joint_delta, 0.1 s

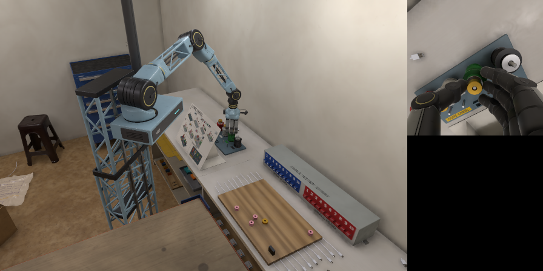R joints -84 72 -23 83 43 34 118, 329 680 108, -1 0 -100, 19 -98 0, 29, tips 0 -27 176, 30 19 177, 0 25 179, -30 18 176. Torso joints 796. Base. Camera 759 -1015 1156, -30 79 -53, 94 34 -2

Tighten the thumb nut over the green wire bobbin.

R536487554501418477291510t500494500i500508501m500506500r500508501 B500500500
